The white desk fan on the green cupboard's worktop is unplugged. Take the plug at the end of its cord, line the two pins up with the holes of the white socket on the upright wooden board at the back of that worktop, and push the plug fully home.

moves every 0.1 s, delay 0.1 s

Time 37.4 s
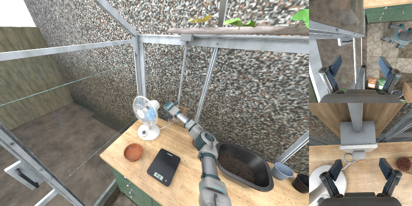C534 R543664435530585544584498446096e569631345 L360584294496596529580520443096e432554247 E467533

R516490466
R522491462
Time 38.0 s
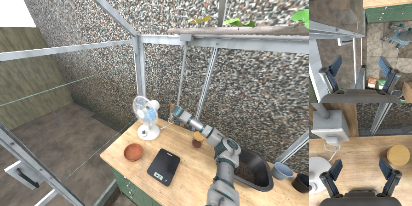C534 R555659414530585544584499446096e592629334 L360584295496596529580520443096e432554248 E467533

R508496485
R503497493
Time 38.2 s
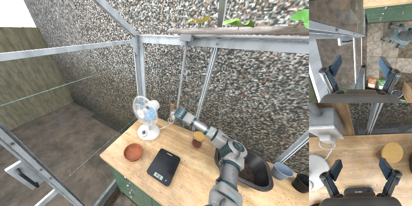C534 R558659409530585544584499446096e597628331 L359584295496596529580520443096e432554248 E467533

hold
hold
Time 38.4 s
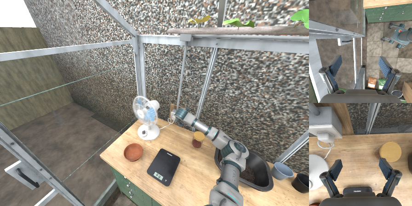C534 R558659409529585544584498446096e598628330 L359584295496596529580520443096e432554248 E467533

hold
hold
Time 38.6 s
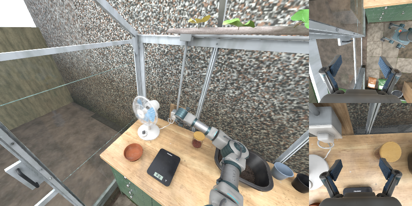C534 R558659409530585543584498446096e598628329 L359584295496596529580520443096e432554248 E467533

hold
hold
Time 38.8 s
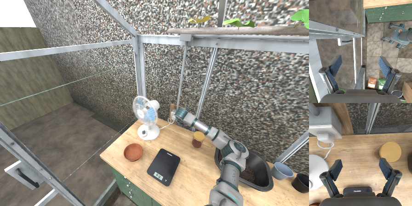C534 R558659409530585543584498446096e598628330 L359584295496596529580520443096e432554248 E467533

hold
hold
